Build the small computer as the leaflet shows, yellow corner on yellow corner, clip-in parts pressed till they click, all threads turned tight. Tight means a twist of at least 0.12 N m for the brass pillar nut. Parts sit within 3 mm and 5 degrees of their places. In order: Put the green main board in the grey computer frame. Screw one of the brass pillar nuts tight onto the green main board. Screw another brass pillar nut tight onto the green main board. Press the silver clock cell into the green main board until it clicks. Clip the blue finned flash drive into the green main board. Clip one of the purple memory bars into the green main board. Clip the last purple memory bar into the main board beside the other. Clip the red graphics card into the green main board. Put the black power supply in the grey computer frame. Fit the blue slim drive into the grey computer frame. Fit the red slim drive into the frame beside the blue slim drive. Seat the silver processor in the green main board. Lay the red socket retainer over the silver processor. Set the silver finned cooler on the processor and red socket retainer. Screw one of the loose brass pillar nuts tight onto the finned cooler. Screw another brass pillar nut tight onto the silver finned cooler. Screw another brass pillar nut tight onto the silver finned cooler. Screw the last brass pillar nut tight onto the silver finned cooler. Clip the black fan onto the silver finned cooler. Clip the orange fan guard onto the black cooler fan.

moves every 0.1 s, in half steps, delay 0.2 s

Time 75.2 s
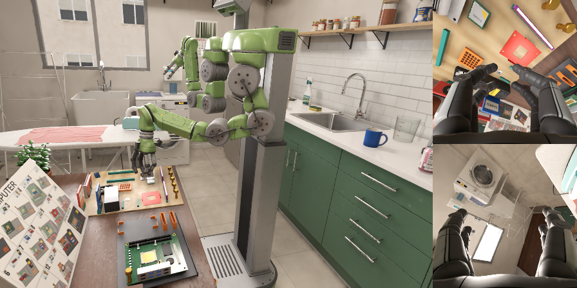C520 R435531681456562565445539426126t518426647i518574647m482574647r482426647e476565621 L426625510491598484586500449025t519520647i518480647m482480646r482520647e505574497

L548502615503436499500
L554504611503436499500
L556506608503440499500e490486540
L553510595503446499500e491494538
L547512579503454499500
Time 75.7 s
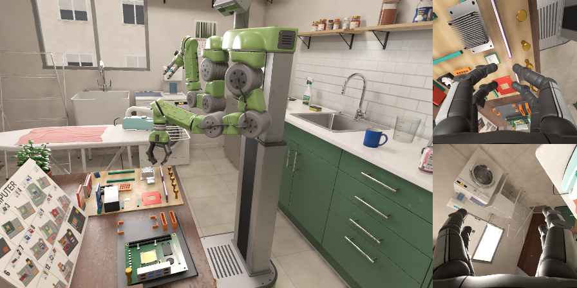C520 R435531681456562565445539426126t518426647i518574647m482574647r482426647e476565621 L437626537500598482600500498025t519520647i518480647m482480646r482520647e502570505

L533520553503468499500
L520530527502484501500
L509524509502494501500
hold
hold
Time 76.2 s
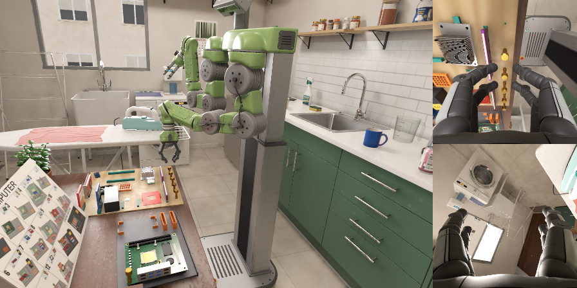C520 R435531681456562565445539426126t518426647i518574647m482574647r482426647e476565621 L446632552505598483596500527025t519520647i518480647m482480646r482520647e501569512

hold
hold
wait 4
L504508497500486500500e495490502
L504520495500474500500
L504532497500474500500
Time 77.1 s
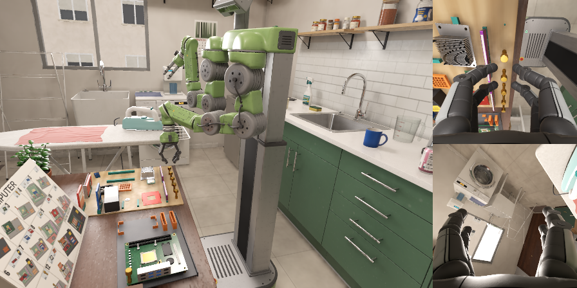C520 R435531680456562565445539426126t518426647i518574647m482574647r482426647e476565621 L446632552505598483596500528025t519520647i518480647m482480646r482520647e501569512

L504540497500480500500
L503536499
L501526498
L503512499
hold
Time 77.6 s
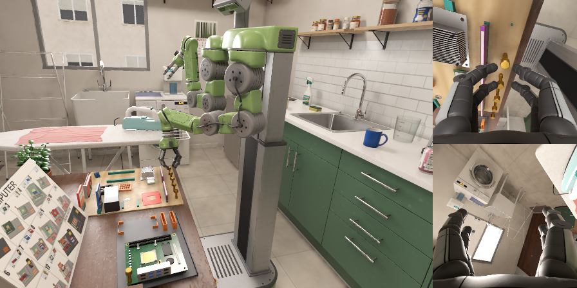C520 R435531681456562565445539426126t518426647i518574647m482574647r482426647e476565621 L446641552508598484590500544025t519520647i518480647m482480646r482520647e500571513

hold
hold
Lt500496500i500504500m500502500r500497500
Lt500494500i500506500m500508500r500492500
Lm500509500r500495500
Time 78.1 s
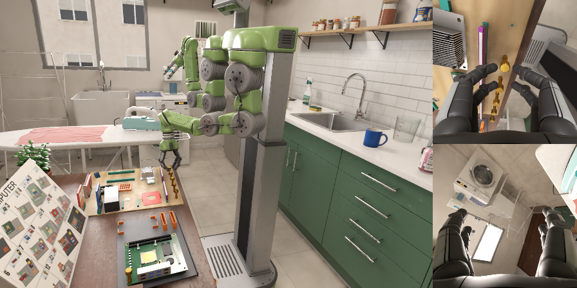C520 R435531681456562565445539426126t518426647i518574647m482574647r482426647e476565621 L446642552508598484590500544024t519520647i518480647m482480646r482520647e500571512

Lt500494500i500506500m500504500r500495500
Lt500499499i500502499m500502500
Lt500496498i500507497m500503498r500495498
Lt500492496i500512495m500509496r500491496
Lt500490496i500515494m500511495r500488495
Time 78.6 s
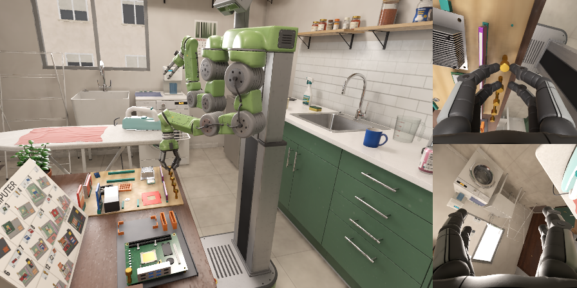C520 R435531681456562565445539426126t518426647i518574647m482574647r482426647e476565621 L446642552508598484590500544015t519515647i518484647m482487646r482513646e500571512

Lt500490496
hold
hold
L501482498
L500464496500498500500
L493448477500490500500
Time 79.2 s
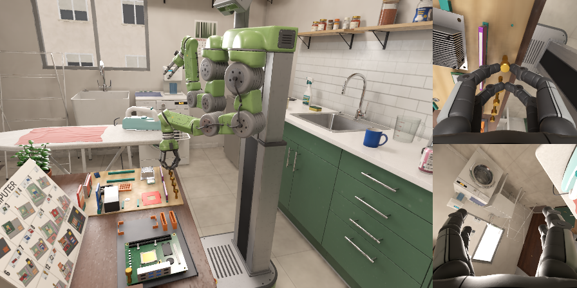C520 R435531681456562565445539426126t518426647i518574647m482574647r482426647e476565621 L446642552508598484590500544013t519514646i518486646m482494643r482506643e500571512

L485444451500480500500
L475450417500468500500e500490467
Re500500500 L469460393500458500500e499506460
Re501500498 L469470377499450497500e498510457
L472474372498448499500
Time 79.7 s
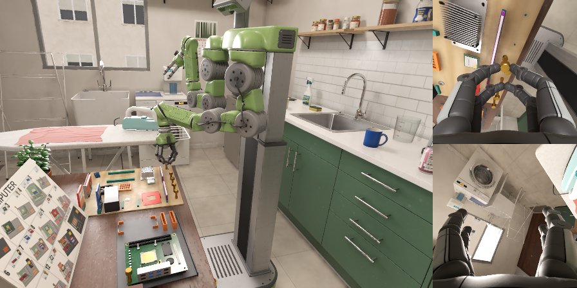C520 R435531681456562565445539426126t518426647i518574647m482574647r482426647e476565621 L443630543509599486584500555013t519514646i518486646m482494643r482506643e501567508

L475480369498446499500
L480482369498444499500
L487484366498444499500
L495486365498444499500
L501488366497444501500
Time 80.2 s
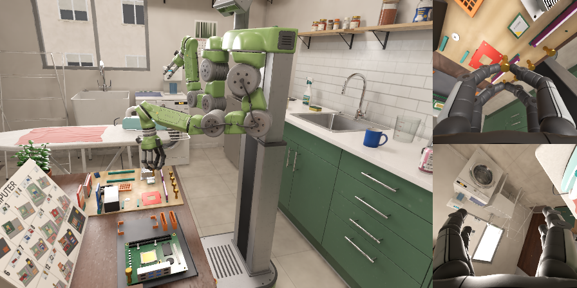C520 R435531680456562565445538426126t518426647i518574647m482574647r482426647e476565620 L435624507516598493545499589013t519514646i518486646m482494643r482506643e501565495

L508490365497442501500
L516492366498442499500
L522494367498442499500
L529496368498442499500
L534498370497440501500
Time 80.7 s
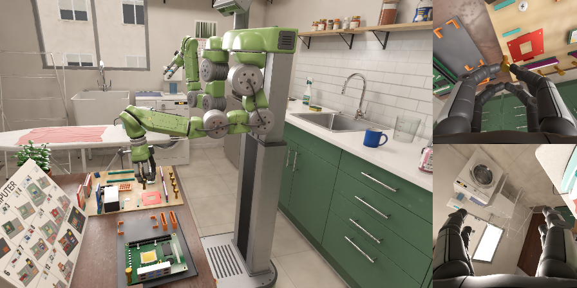C520 R435531680456562565445539426126t518426647i518574647m482574647r482426647e476565620 L437621473518598502496499600013t519514646i518486646m482494643r482506643e501564485

L540500371497440501500
L548500373498442499500
L556500376498444499500
L561500378498444499500
L568500384498444499500
